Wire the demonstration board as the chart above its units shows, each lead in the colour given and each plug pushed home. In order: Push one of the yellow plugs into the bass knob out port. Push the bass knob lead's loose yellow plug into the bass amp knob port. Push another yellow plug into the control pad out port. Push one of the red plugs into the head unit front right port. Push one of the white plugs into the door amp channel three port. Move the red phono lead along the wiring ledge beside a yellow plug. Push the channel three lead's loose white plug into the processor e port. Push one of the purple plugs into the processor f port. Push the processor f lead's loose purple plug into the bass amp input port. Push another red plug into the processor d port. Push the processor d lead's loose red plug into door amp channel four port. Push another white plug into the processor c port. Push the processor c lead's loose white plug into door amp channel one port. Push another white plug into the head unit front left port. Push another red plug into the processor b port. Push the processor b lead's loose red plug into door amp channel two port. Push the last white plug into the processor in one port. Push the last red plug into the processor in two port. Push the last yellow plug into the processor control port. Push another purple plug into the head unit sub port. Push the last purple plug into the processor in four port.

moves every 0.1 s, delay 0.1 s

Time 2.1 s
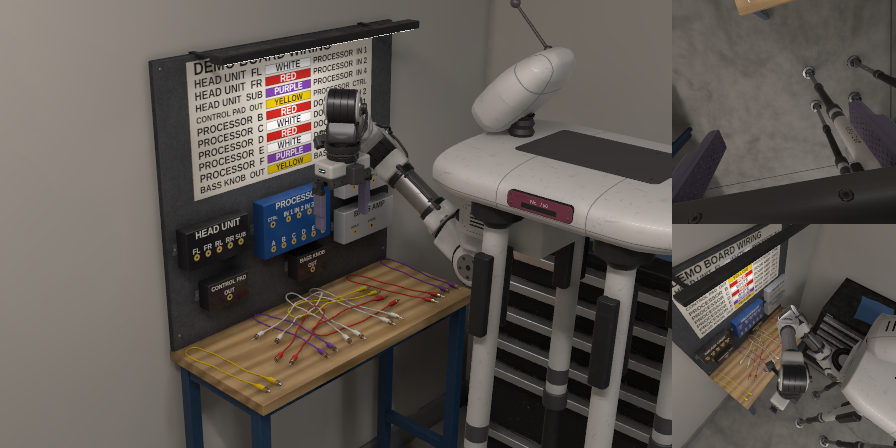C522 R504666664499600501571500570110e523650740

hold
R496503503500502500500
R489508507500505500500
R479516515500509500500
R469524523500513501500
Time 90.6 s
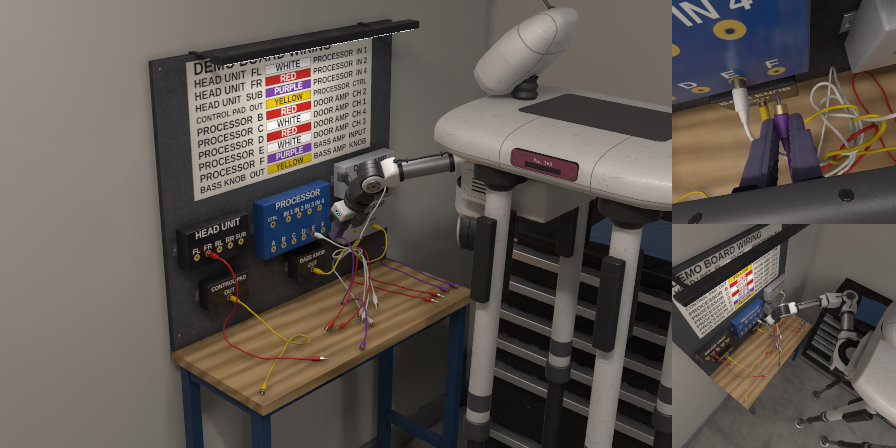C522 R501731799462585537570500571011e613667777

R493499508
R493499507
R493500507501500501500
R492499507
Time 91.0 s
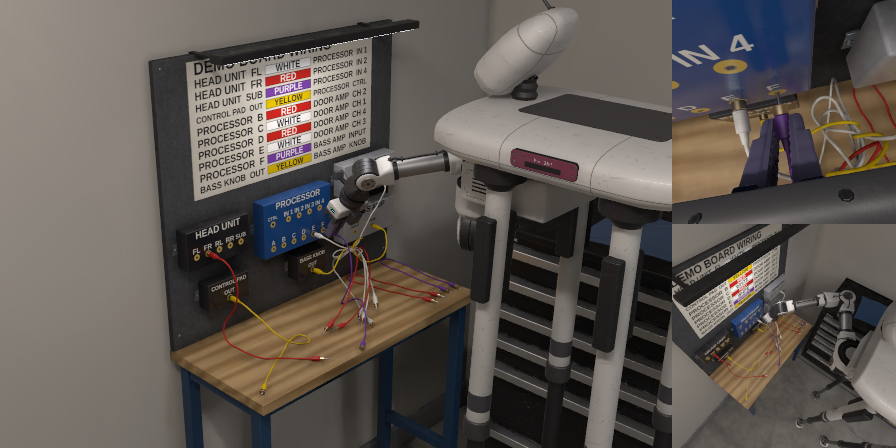C522 R498731803462585537570500571011e609668778

R492499507
R491499508502500502500
R492499508e496498501
R492499507e496498501
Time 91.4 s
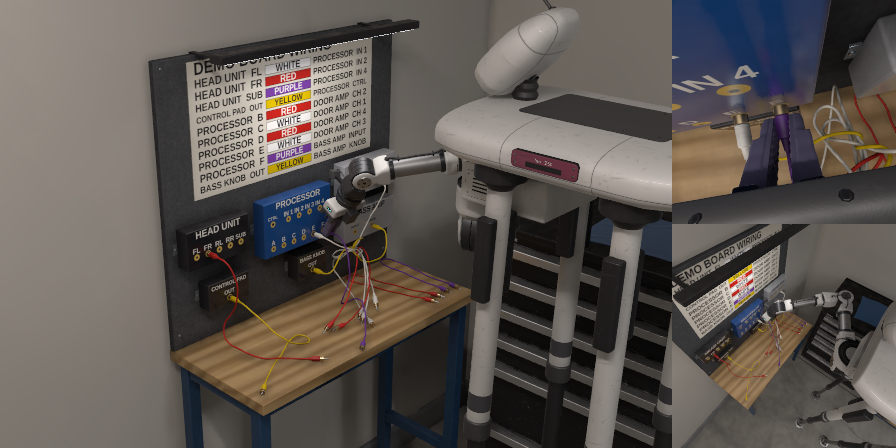C522 R497731804462585537570500571011e608668779

hold
hold
R496499503
R499499500502500502515
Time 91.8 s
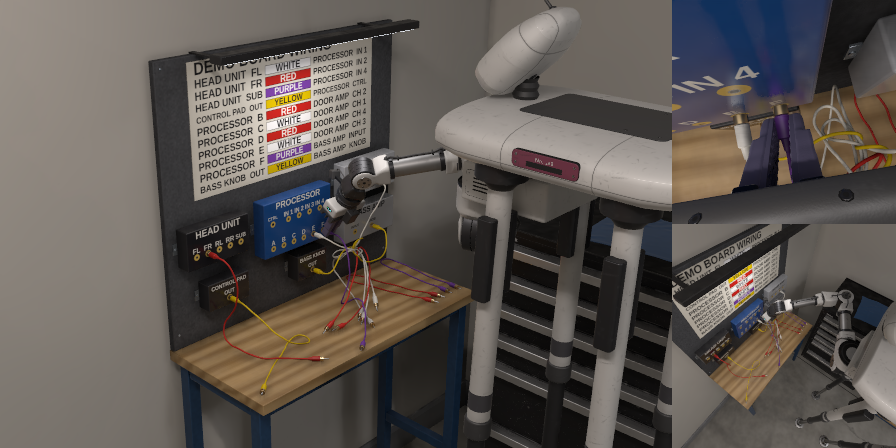C522 R497731804462585537570500571011e608668779

R500499499
hold
hold
hold
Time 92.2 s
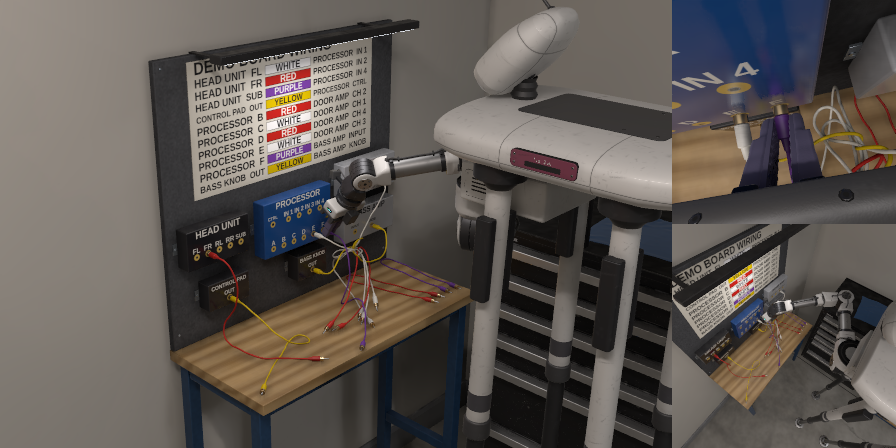C522 R497732804461584538570500571011e608668779

hold
hold
hold
R502499500
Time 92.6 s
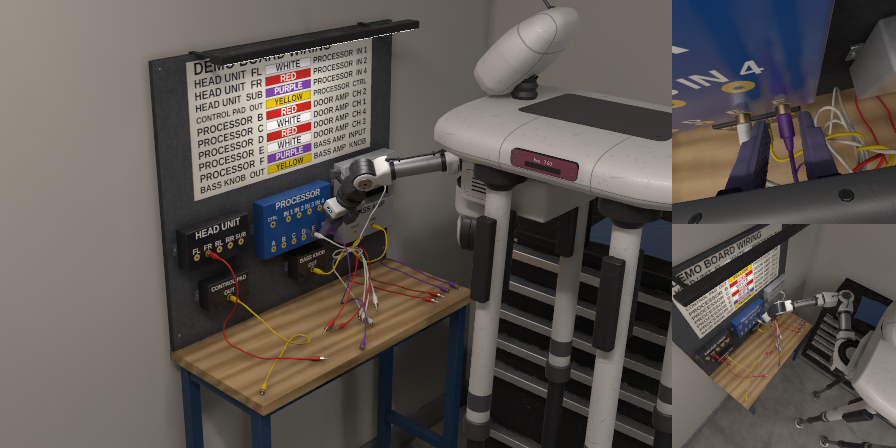C522 R496731804461584539570500571026e608668778

R506496495
R512490488500499500500
R520485477500495500500e524489489
R526482467500489500500e534486483
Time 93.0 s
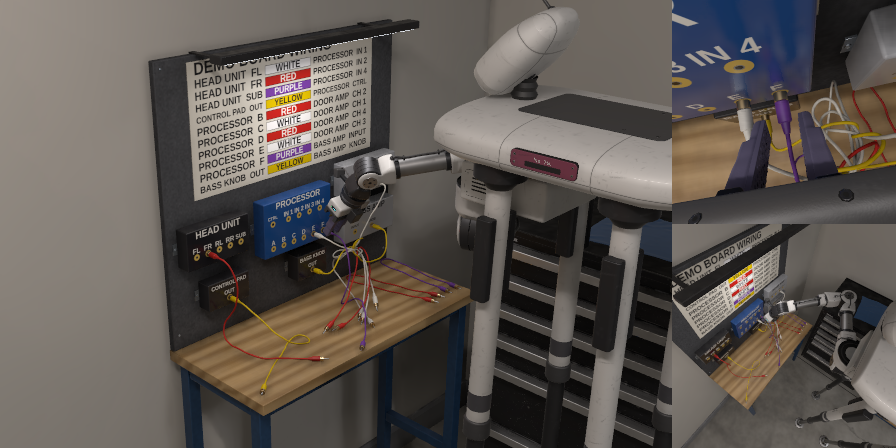C522 R501727799460583537568500573026e614666776

R530484456499477499500e543489477
R531489448498466498500e546498474
R528500444498458497500e543508476
R523511443499453497500e531520483
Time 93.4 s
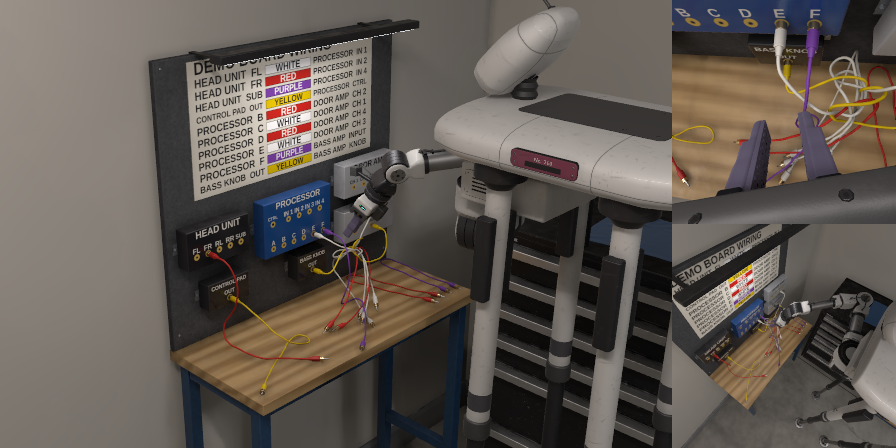C522 R512723781451585520539500592026e628663768

R517522446500450497500e516530493
R512530450500450497500e504532502
R508539455500450497500e488534511
R504545458501450497500e478533518
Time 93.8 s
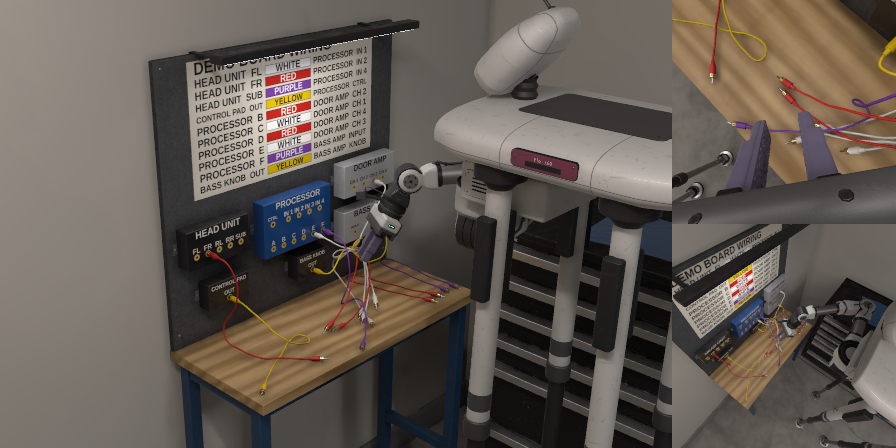C522 R519733759453587486469499595026e637673764

R501550461501451497500e466531522
R500553463502452497500e460529523
R500549469503456498500e459525520
R499543474503463499500e461520516
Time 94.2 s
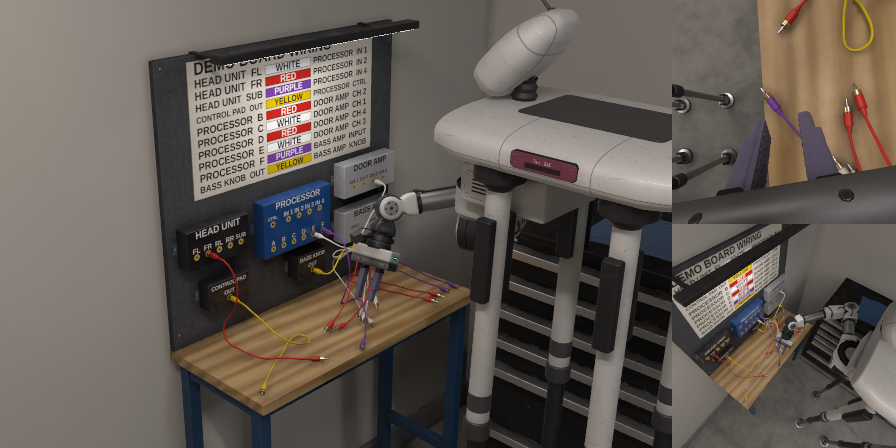C522 R519756742480590461411500546026e620689775

R499532482502473500500e469513511
R499521489501482500500
R500510495501491500500
R500503498
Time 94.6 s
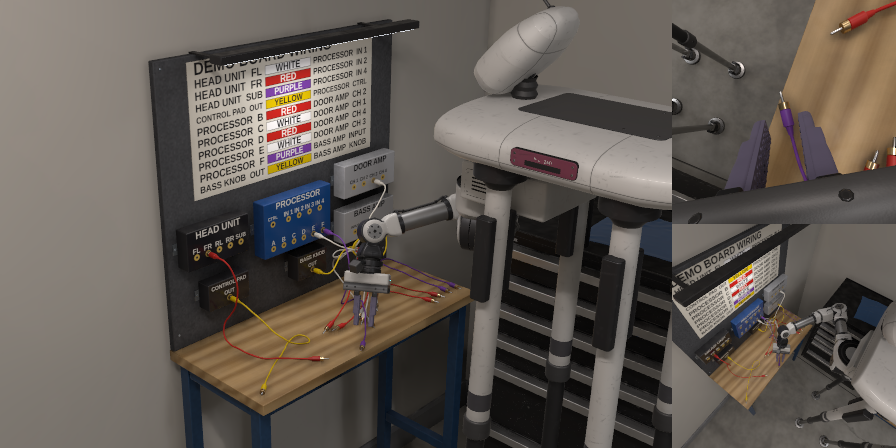C522 R519766736492590458402500519026e611693778

hold
hold
R500503500500500500500
R500507499
R499512498500499500500
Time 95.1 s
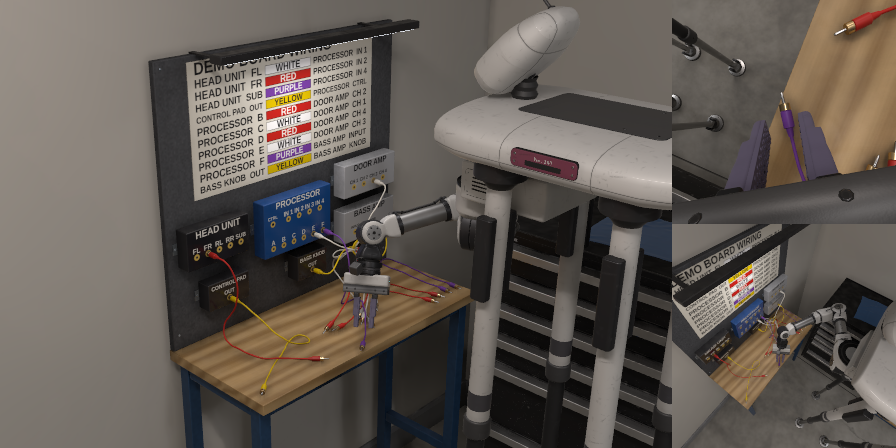C522 R519767736492591458402500518026e610694778

R499514497
R499515497
R500514498
R500512499500499500500
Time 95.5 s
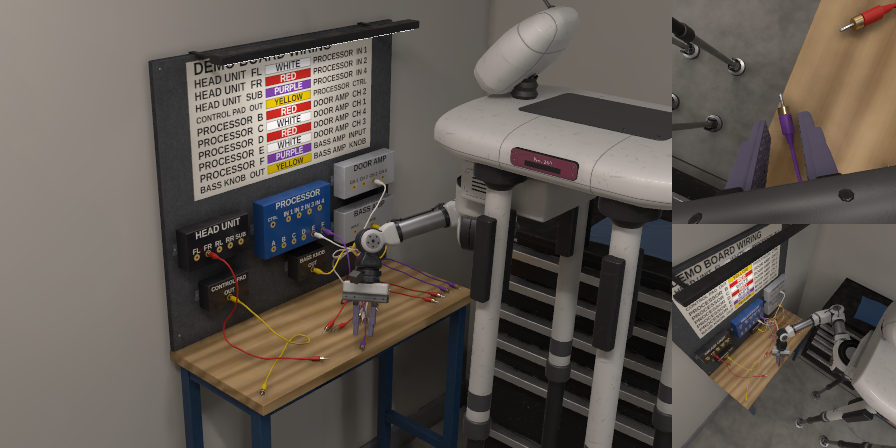C522 R519772735493591458401500517026e609697778

R500510499
R500509499
R500508500
R500508500
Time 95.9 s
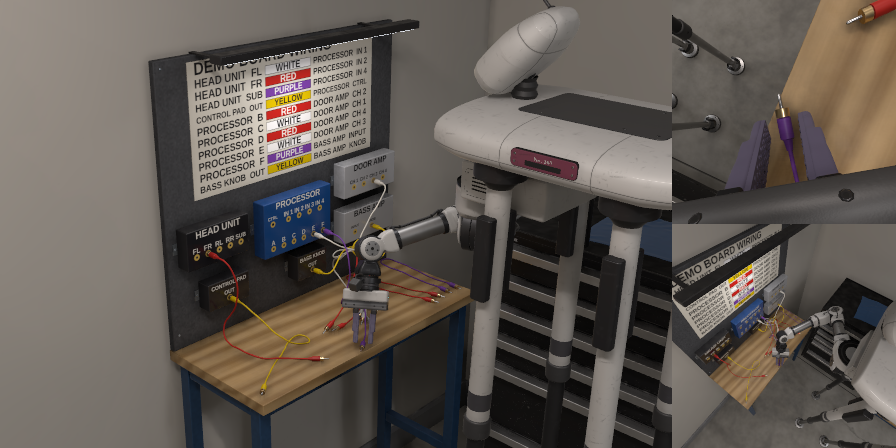C522 R519777734493591458401500516026e608700778

R500507500e497500501
hold
hold
hold
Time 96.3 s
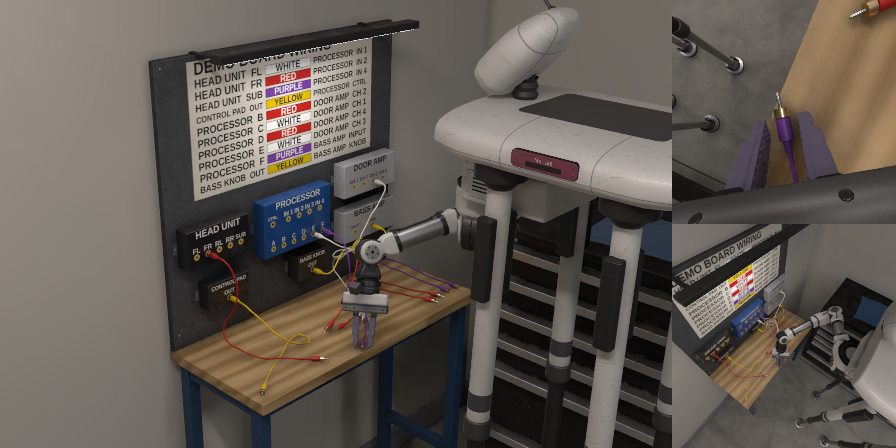C522 R519779734493590458401500516026e608700778

R500503500500500500474
hold
hold
hold
hold
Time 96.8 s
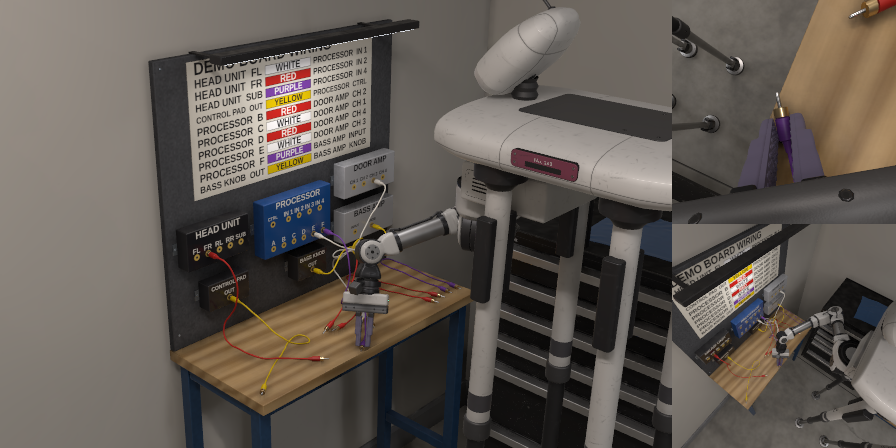C522 R519779734493590458401500516012e608700778

hold
R499501500
R499491500
R500478500500501500500
R503461501500505500500
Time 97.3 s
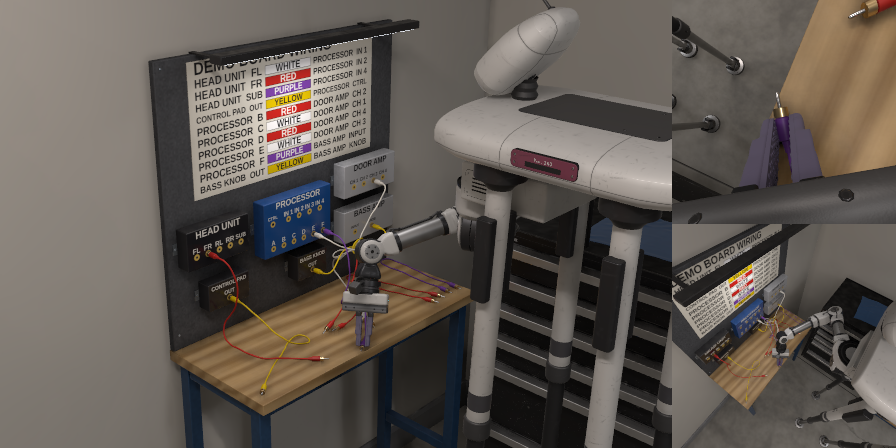C522 R519778734493590458401500516011e608700778

R506449504500511500500e522472497
R512444512500520499500e535466491
R517444520500529499500
R524450530499536500500
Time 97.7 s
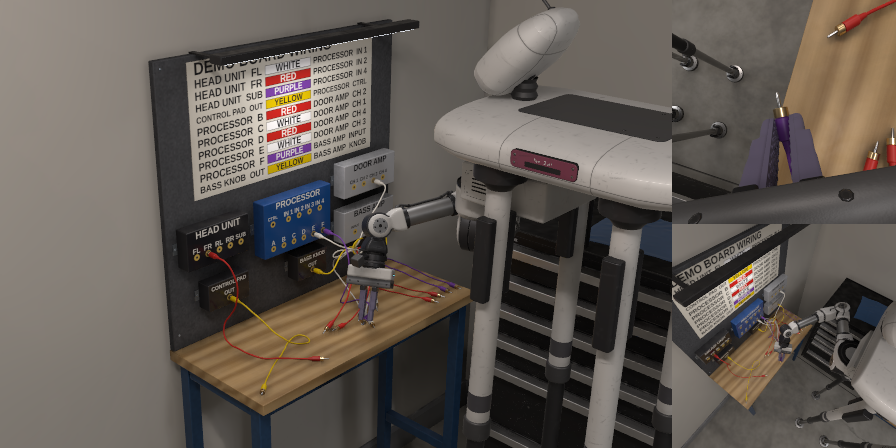C522 R521758737486591460405500532011e617689776

R529459538499540500500e562475461
R528473544499542500500e555479459
R523485546500542500500e541484464
R519495548500542500500e530490470
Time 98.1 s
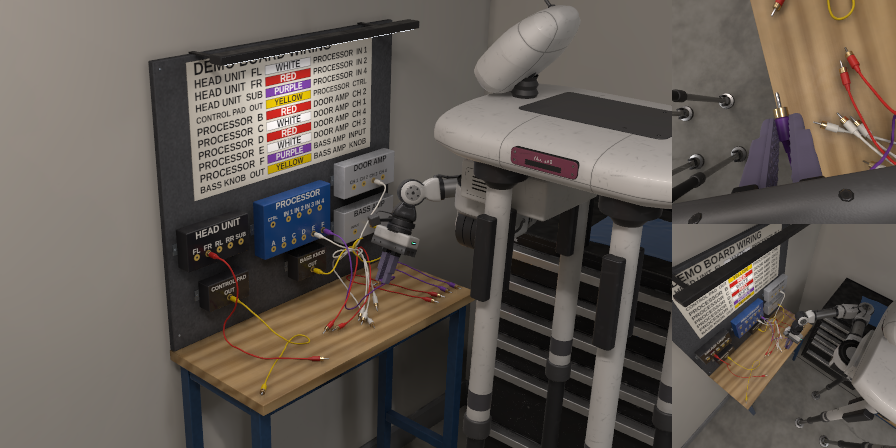C522 R532741752467591473437500577011e641678762

R516498550500542500500e521488477
R515503551500542500500e513491484
R514504552500542499500e507490491
R510505554500542499500e500490500
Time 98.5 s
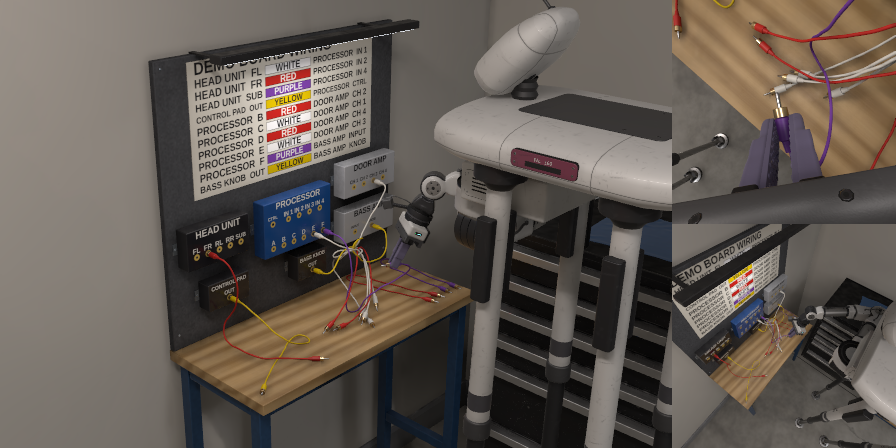C522 R539740772458590496493500600011e650674752

R505505556501541500500
R493503559501538500500
R482502560500534500500
R470501553500525500500e458499537
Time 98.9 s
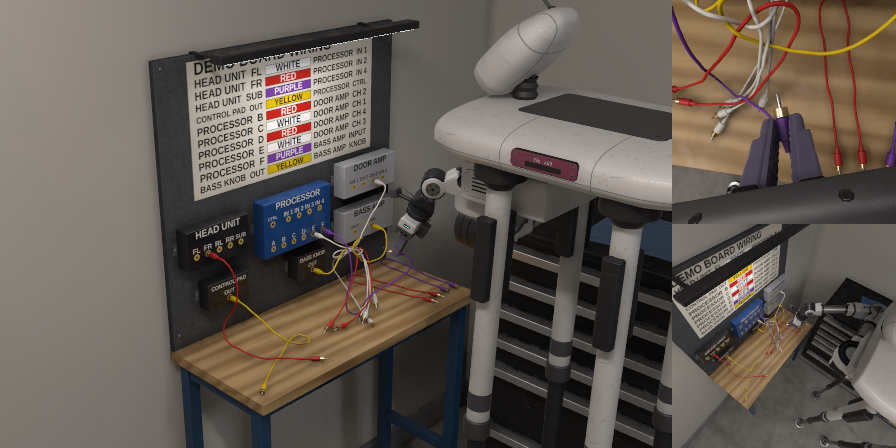C522 R541742796463591521549500587011e647672755

R465499542500515500500
R469498528501507500500
R478498517501503500500
R488499507
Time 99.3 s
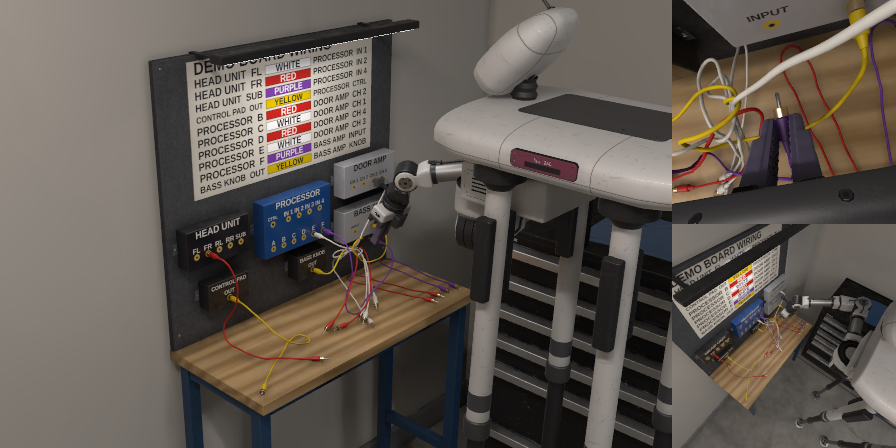C522 R529742814469591529570500572011e631672768

hold
R499500500
hold
hold
R499500502
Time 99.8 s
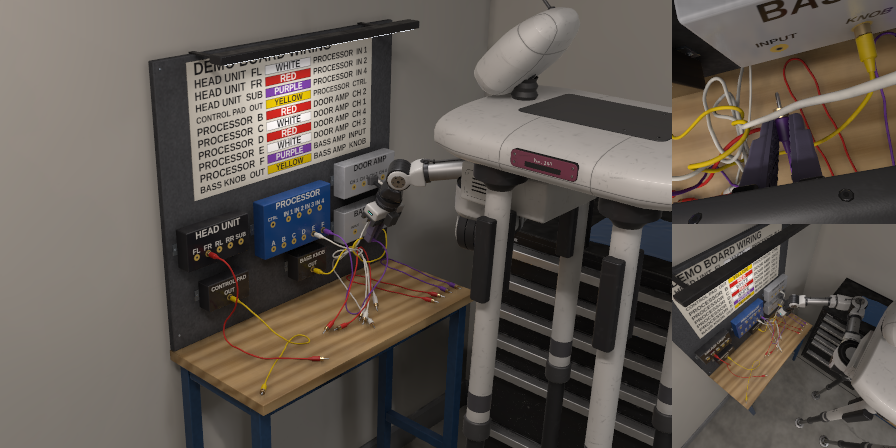C522 R526741817470590530570500571011e628673770

R498500506
R496500510
R495500513
R493500514
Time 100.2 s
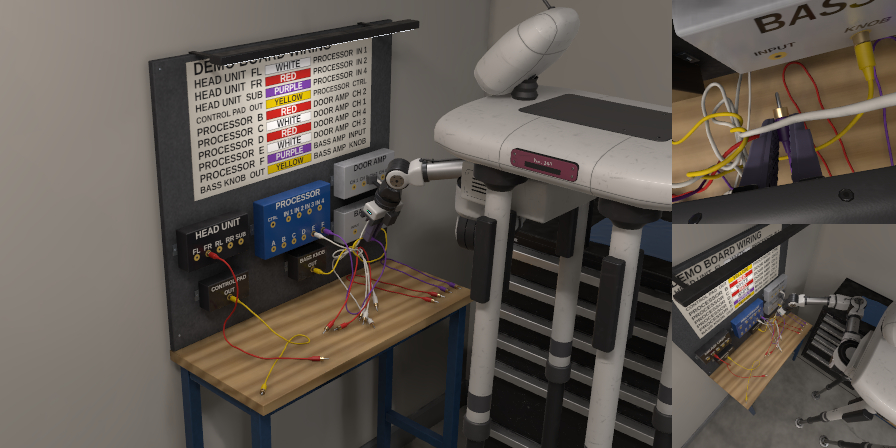C522 R525741819470591530570500571011e627673771

R492500513e491499505
R492500510
R493500508501500501500
R493500507
